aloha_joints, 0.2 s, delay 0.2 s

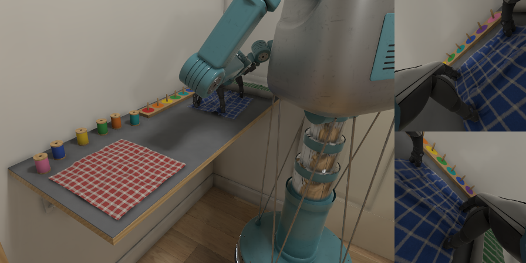R joints 53 1 -87 71 23 -50 45, 450 114 15, 0 0 -100, 77 63 1, 86, tips 15 -3 125, 21 96 126, 5 101 126. L joints 2 40 -43 121 -12 -90 91, 334 265 15, 0 1 -100, -77 -64 -1, 96, tips 15 9 124, 21 -103 125, 4 -102 126. Torso joints 361. Base. Camera -620 702 461, 82 -33 -47, -36 -93 3
[0.040, 0.699, -0.754, 2.120, -0.201, -1.578, 1.587, 1.00, 0.015, 0.009, 0.124, 0.021, -0.103, 0.125, 0.004, -0.102, 0.126, 0.926, 0.011, -1.512, 1.231, 0.405, -0.867, 0.788, 0.90, 0.015, -0.003, 0.125, 0.021, 0.096, 0.126, 0.005, 0.101, 0.126, 0.361, 0.000, 0.000, 0.000]

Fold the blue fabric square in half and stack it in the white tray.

[0.043, 0.703, -0.744, 2.146, -0.186, -1.600, 1.575, 1.00, 0.015, 0.009, 0.124, 0.021, -0.104, 0.125, 0.004, -0.104, 0.125, 0.936, 0.018, -1.505, 1.259, 0.419, -0.894, 0.785, 0.91, 0.015, -0.003, 0.125, 0.021, 0.096, 0.126, 0.004, 0.103, 0.126, 0.361, 0.000, 0.000, 0.000]
